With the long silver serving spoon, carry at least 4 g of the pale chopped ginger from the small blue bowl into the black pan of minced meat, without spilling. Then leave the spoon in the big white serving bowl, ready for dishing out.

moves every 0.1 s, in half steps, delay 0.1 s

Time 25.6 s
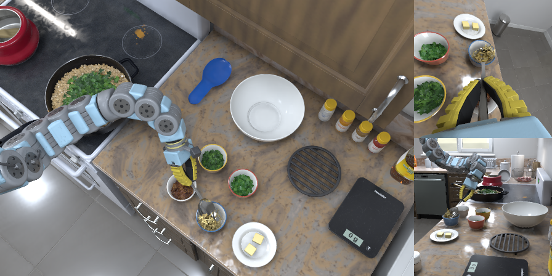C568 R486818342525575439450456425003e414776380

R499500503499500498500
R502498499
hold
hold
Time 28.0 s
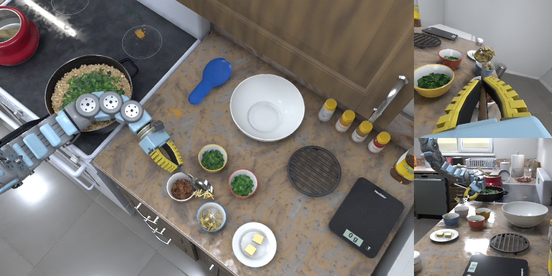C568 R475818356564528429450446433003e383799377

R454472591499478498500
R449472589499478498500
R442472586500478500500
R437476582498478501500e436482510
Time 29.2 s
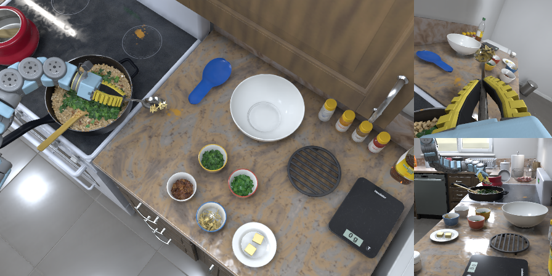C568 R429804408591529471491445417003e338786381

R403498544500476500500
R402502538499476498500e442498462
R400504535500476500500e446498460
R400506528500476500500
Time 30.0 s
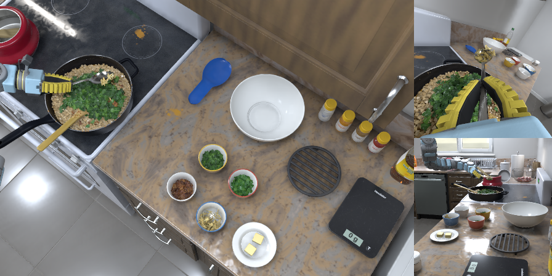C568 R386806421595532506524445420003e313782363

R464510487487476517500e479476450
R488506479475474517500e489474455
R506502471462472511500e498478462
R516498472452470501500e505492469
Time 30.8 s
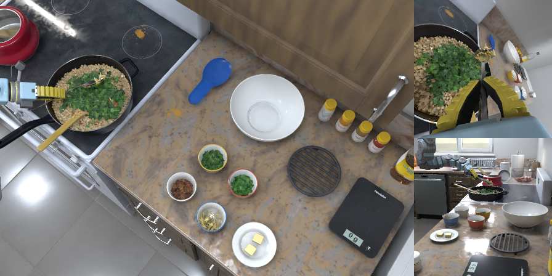C568 R383806413585548520552416482003e310778345

R514478492429462475500e505506492
R512476497429462475500e505508497
R511476503429464475500e503502501
R510476505429466475500e500498507
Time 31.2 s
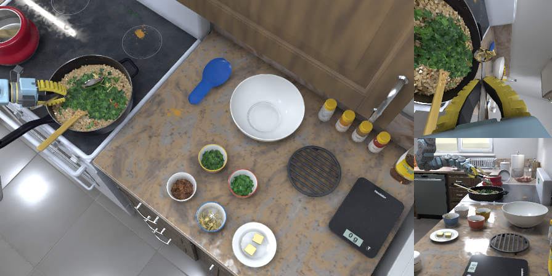C568 R386801411588543521532415542003e311779343

R509476511429466475500e501500509
R507478515429466475500e498496515
R502480520426468474500e498498515
R499482522427468476500e499500517
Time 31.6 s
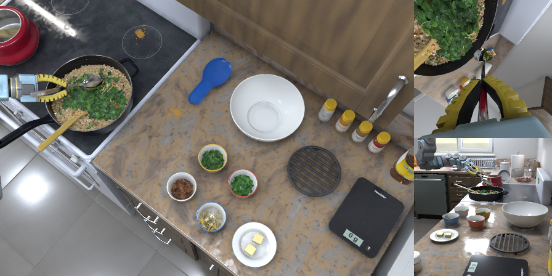C568 R388796414590538521502448585003e311778346

R499486522433472477500e496496516
R500490519443476478500e498498515
R499492517453480484500e503508512
R497496511468486489500e503510510
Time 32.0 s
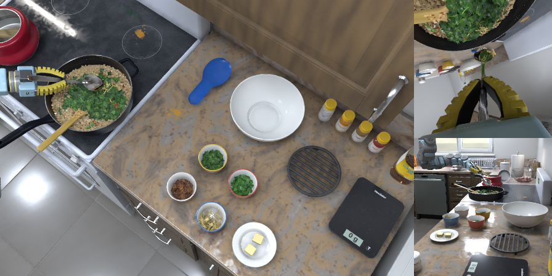C568 R388793418592534522479495598003e310778350

R498498508481492492500e501504506
R499498503491496496500
hold
hold
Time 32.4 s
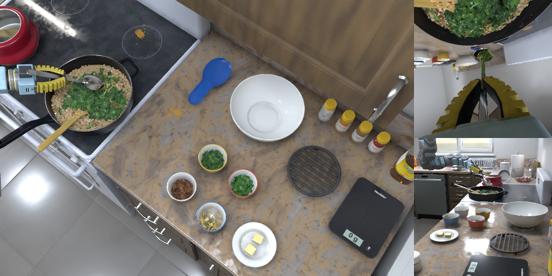C568 R387793420592533522474509596003e311779351

hold
hold
hold
hold
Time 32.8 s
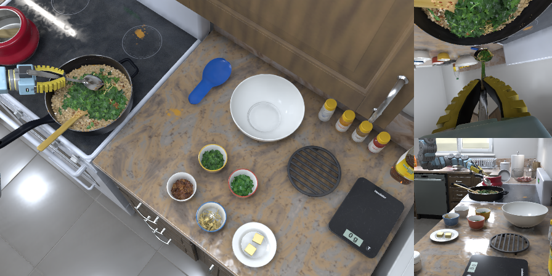C568 R387793420592533522474509596003e311779351

hold
hold
hold
hold
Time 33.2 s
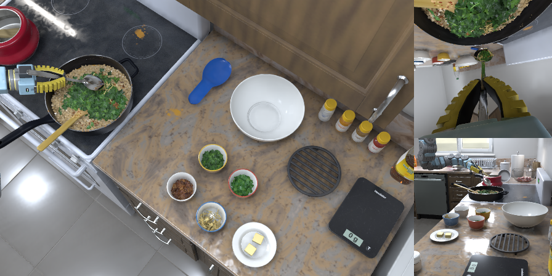C568 R387793420592533522474508596003e311779351

hold
hold
hold
hold
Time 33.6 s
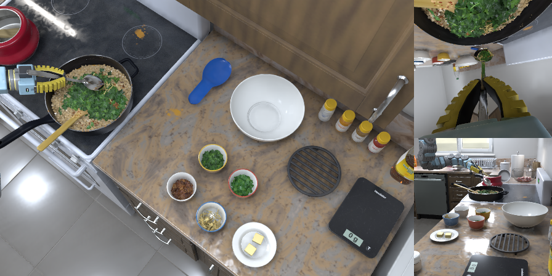C568 R387793420592533522474508596003e311779351

hold
hold
hold
hold
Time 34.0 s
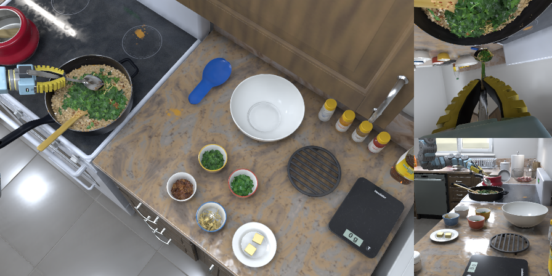C568 R387793420592533522474508596003e311779351

hold
hold
hold
hold
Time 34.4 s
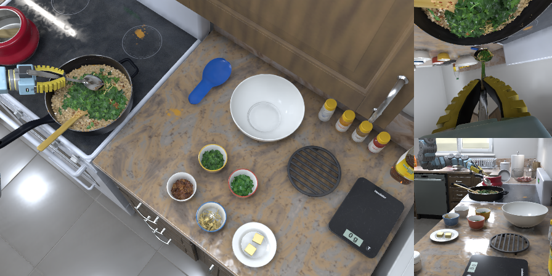C568 R387793420592533522474508596003e311779351

R501502497508504502500
R500502493518508506500
R502502487533514513500
R503502482550520517500e509512483
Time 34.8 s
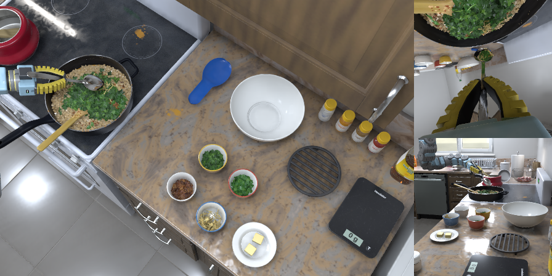C568 R387793419592534522478498597003e311779351

R504502476562526518500e503502482
R502500476570530523500
R498498480573530524500
R497498483573532524500e499496487
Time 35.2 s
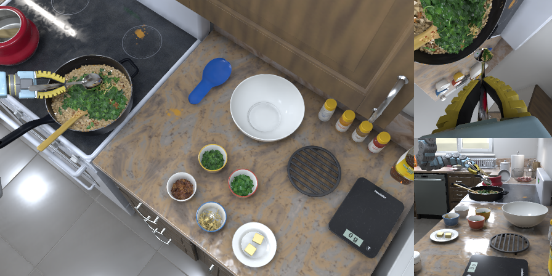C568 R388793414590539521501450587003e311779347

R495500484573534524500e489480490
R491500489572536522500e482470494
R491500496572536522500e486472499
R493500500570536523500e491482505
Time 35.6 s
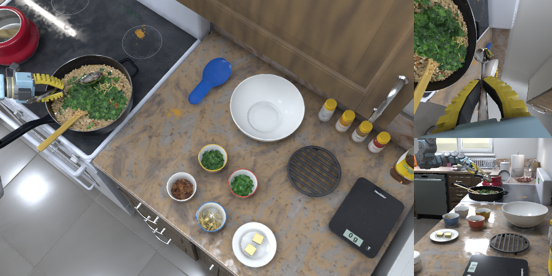C568 R386793411588543521531416544003e310775345

R505498501563540520500
R519496505556542515500
R542492507547544512500
R561492505537546511500
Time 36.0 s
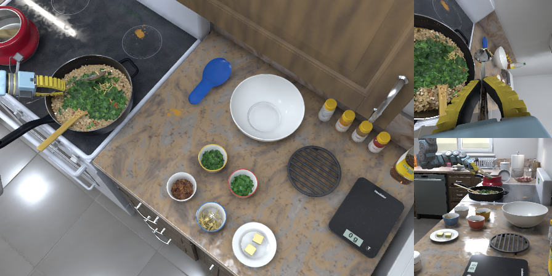C568 R389793412588546515548413491003e310775349

R576492503531548509500
R582494497527550507500
R585494491528550504500
R589494489527548502500
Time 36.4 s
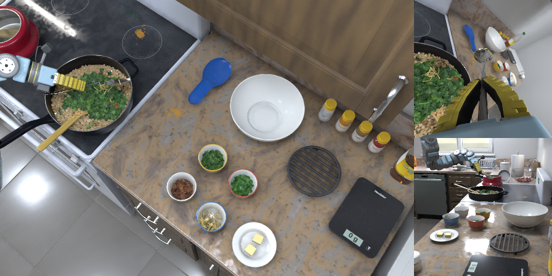C568 R406791411586550493542422453003e319776368

R592500482527550502500
R594502478526550501500
R596504470525550499500e598506562
R598506464527550498500e606508553
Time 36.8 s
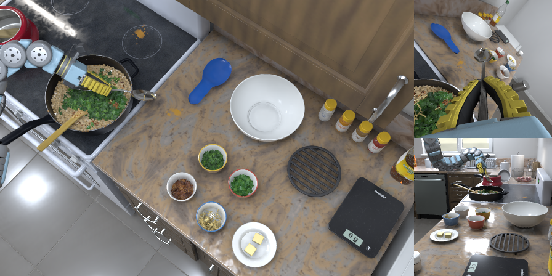C568 R426792407578555471519435427003e336776385

R600512456526550496500e610504543
R602514448523550495500e616502533
R602516441522550494500e618502522
R600520433522548494500e620502509
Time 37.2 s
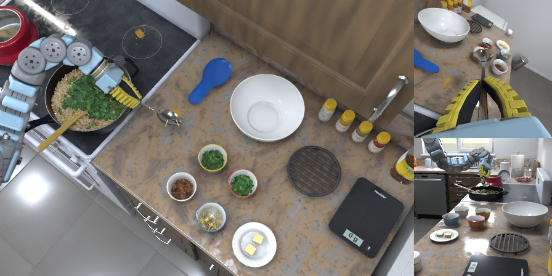C568 R449795397565559453485449415003e361778395

R596526426519546493500e616504498
R592526421518544491500e613506486
R586528418516542492500e609506476
R580530412514540492500e605506469
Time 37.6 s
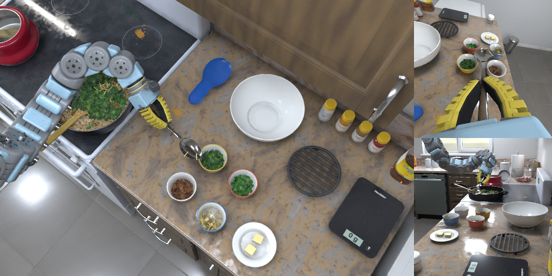C568 R470801380549564441452463420003e387779395

R574534409514538492500e597506463
R568534408512536493500e593506456
R560532413509532492500
R548530424506528494500
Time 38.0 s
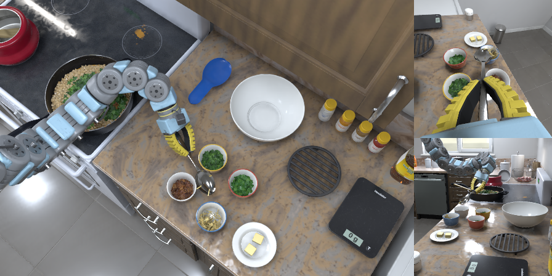C568 R486808359534567434429473435003e410780387

R531524446505518497500
R519510470503510498500e521492488
R506504487e506492499
R503500498
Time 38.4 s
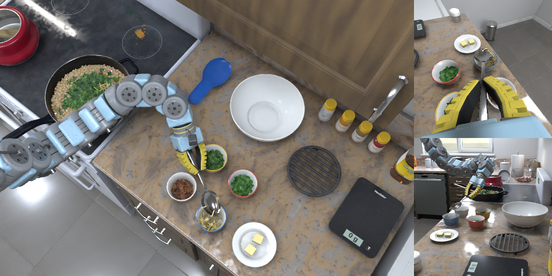C568 R493812349527568432420476445003e421780381

hold
hold
hold
hold
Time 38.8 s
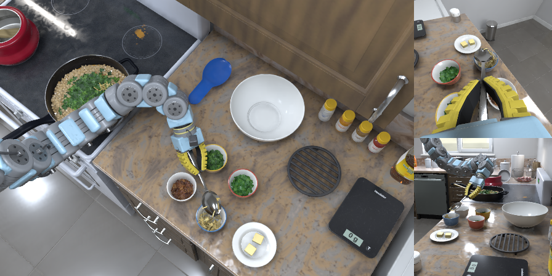C568 R493812349527568432420476444003e421780381

R499498498498494508500
R497496495494488518500e501484509
R493494488490480534500e504468514
R490492483487470548500e510464508
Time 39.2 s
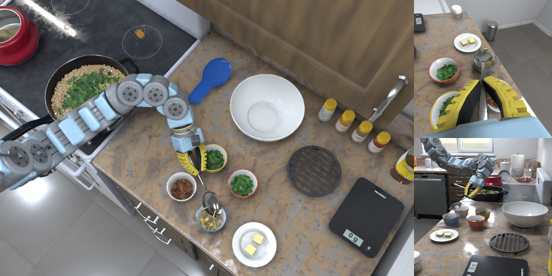C568 R492812348525569432427467440003e421778381

R490488480484466554500e515468505
R488488479483464557500e517466501
R489486478483464557500
R489486478483462557500
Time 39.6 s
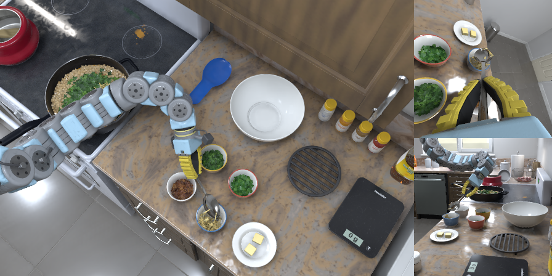C568 R490810344515568429465436431003e423771382

R491486477479460555500
R493488476478458553500
R494488478478458553500
R493488476478458553500
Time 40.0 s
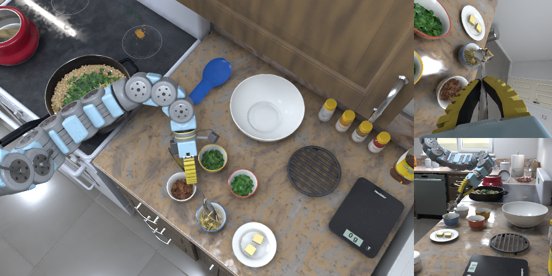C568 R488807339510562422516422440003e425769382

R493488476477456551500
R493490476479456550500
R493490476477456551500
R497490476475454548500
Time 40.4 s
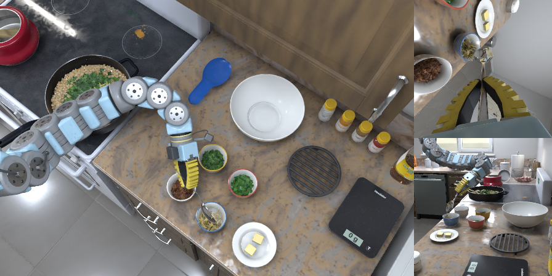C568 R486804333514554417562430465003e421770382

R497492479474452546500
R498494480474452546500e453532500
R499494482475454543500e454534497
R499492482477456539500e454520497
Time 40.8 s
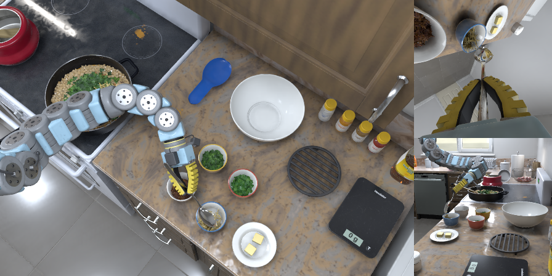C568 R486802329527545415589455504003e413774382

R496498486482466532500e463514497
R499496491488480519500e478516495
R501498497493490509500e488514496
hold
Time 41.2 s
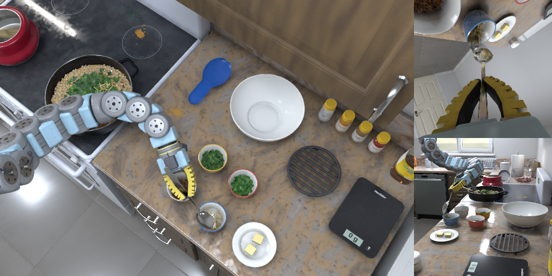C568 R485802326536542417593476528003e405778381

hold
hold
hold
R500506500499502498500
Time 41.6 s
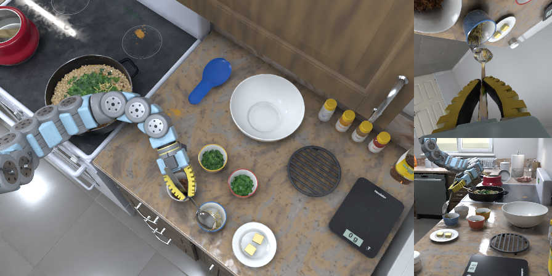C568 R486802326536542417593476528003e405779381

R500512500
R501514502501502497500
R502516503501502497500
R501518506
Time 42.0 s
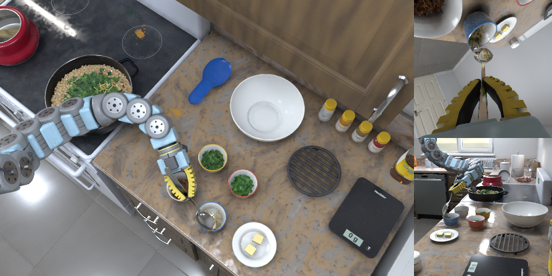C568 R486804326536541416593474527003e405780380

R501518506499498503500
R502520503498496504500
R503520501
R503522501502498503500
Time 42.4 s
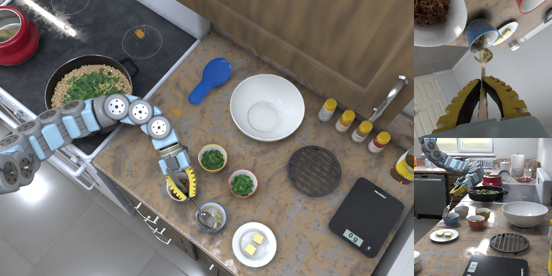C568 R486809327536540416593476529003e405782379

R505522501505500504500
R504520502506506499500
R502518503508510493500
R498520504511516487500
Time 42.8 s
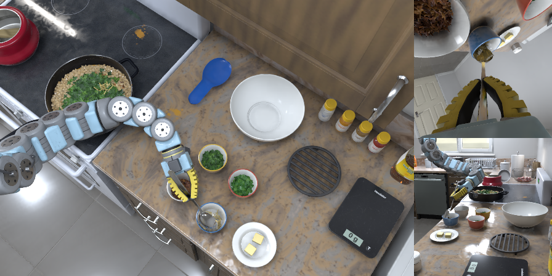C568 R487813327534543416593475526003e407783378

R496518505516522481500
R497512507519524477500
R499510505520526479500
R498508501518526480500
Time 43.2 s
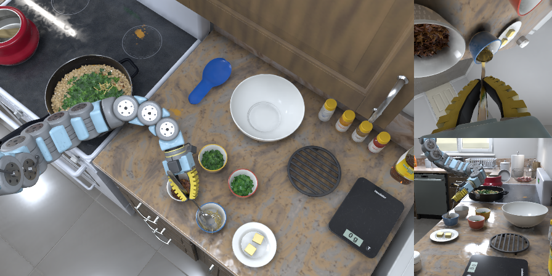C568 R486817328527548417591459507003e411783378

R499506503515526479500
R499506505515526479500
R500504504517526478500
R499502503518526480500
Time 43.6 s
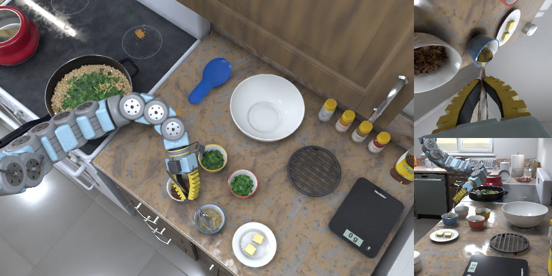C568 R486818329519555418582446483003e416781378

R499502503518526480500
R502500503517524478500
R502502503517524478500
R502502503517526478500
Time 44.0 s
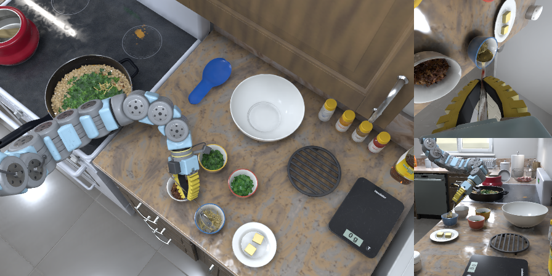C568 R486819330513563423567437460003e420777377

R502502503518526480500
R500502504518526480500
R499502503515526479500
R500504504515526479500e505498497
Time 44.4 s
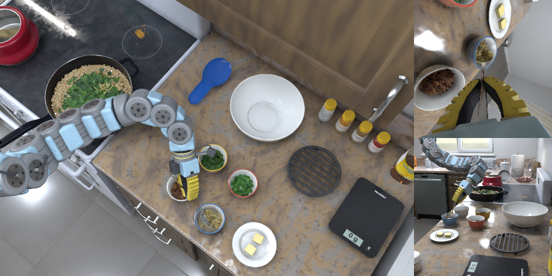C568 R486819331509571430547435440003e423774376

R500502504517524478500
R501502506517524478500
R502504503518526480500
R502502503518526480500
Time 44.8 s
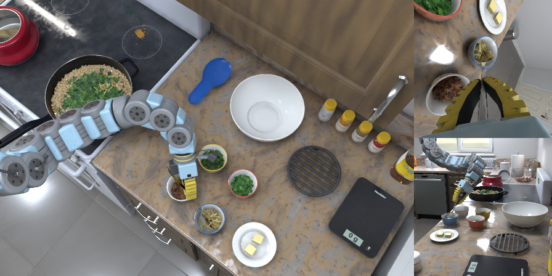C568 R486820331509578438523438425003e424773375

R502502503517524478500
R502502503515524479500
R502502503515524479500
R503500505517524478500
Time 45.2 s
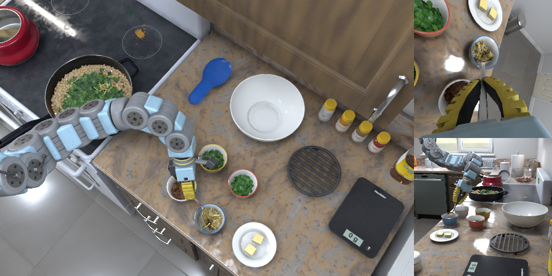C568 R487820332510584447498447415003e424771374

R502500503517526478500
R505502504516526476500
R503504505513524476500
R500504504512524474500
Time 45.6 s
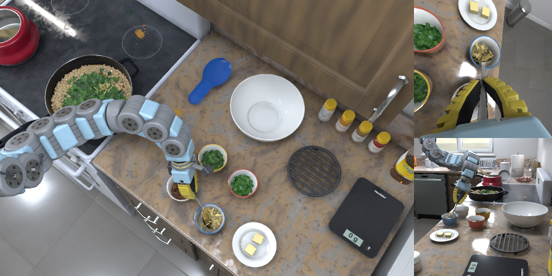C568 R487821333516588455473461412003e422769373

R500504504512522474500e477514500
R500504504509518480500e482522497
R500502504506512487500
R501500502505506492500
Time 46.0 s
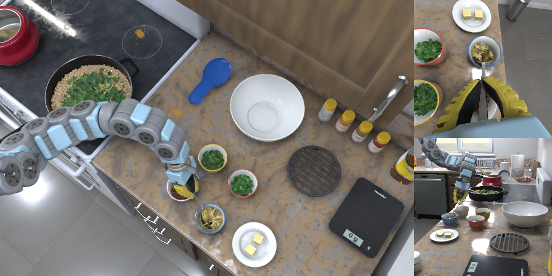C568 R487822334524588460454474415003e417772373

R500500500501502497500
hold
hold
hold
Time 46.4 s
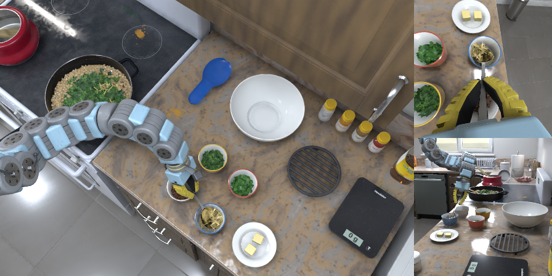C568 R487822334525588460452475416003e416772373

hold
hold
hold
hold
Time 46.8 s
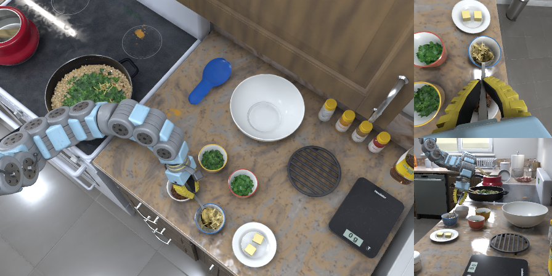C568 R487822334525588460452475416003e416772373

hold
hold
hold
hold
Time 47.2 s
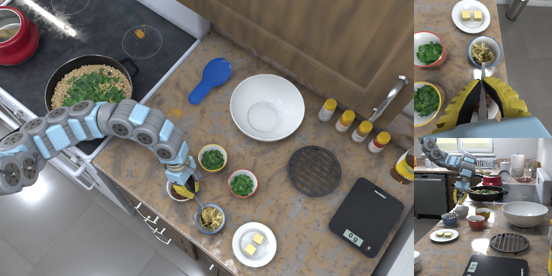C568 R487822334525588460452475416003e416772373

hold
hold
hold
hold
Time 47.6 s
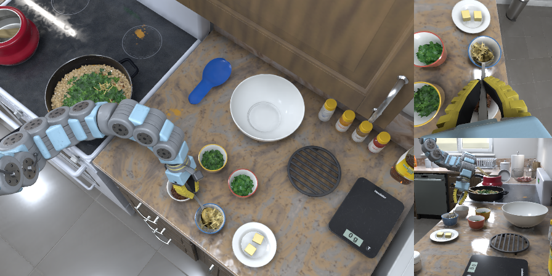C568 R487822334525588460452475416003e416772373

hold
hold
hold
hold
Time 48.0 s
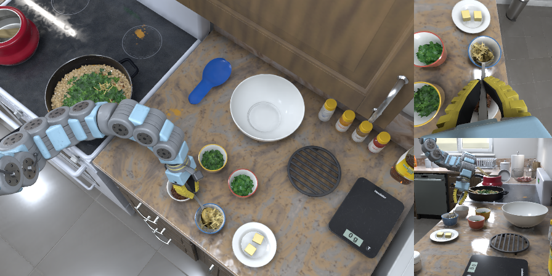C568 R487822334525588460452475416003e416772373

hold
hold
hold
hold
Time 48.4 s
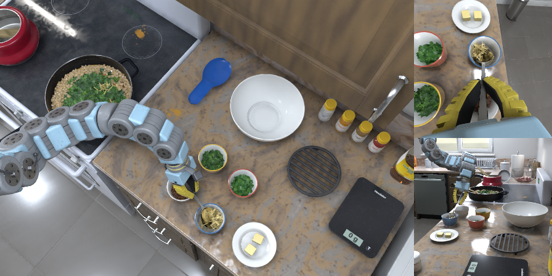C568 R487822334525588460452475416003e416772373

hold
hold
hold
hold
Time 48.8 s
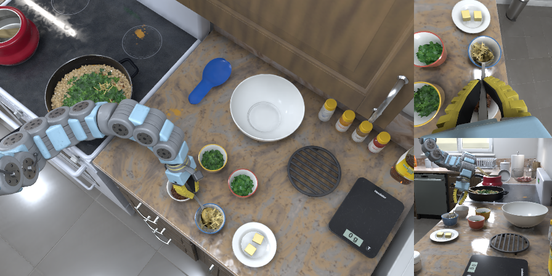C568 R487822334525588460452475416003e416772373

hold
hold
hold
hold
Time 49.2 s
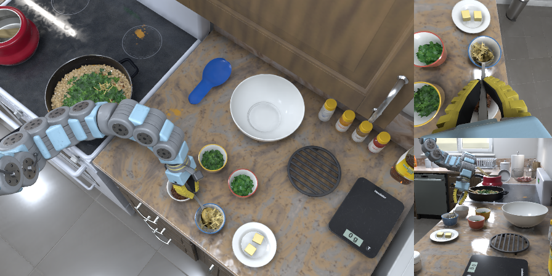C568 R487822334525588460452475416003e416772373

hold
hold
hold
hold
